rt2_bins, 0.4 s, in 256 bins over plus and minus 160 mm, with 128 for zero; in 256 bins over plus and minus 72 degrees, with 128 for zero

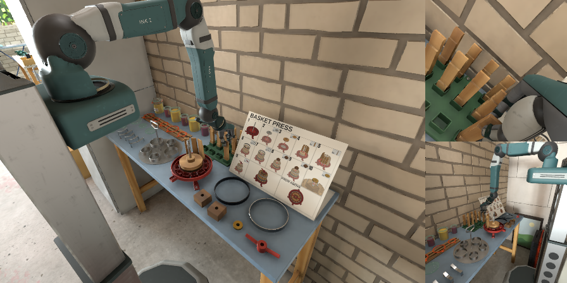R 566 -39 945, 0 2 -100, 99 -13 0, 0, tips 15 35 124, 16 56 125, 7 44 72. Base. Camera -139 -568 1535, 63 55 -55, 62 -78 -7

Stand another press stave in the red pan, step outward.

0 113 129 167 120 130 140 254 128 128 128 128 128 128 128 128 128 128 128 128
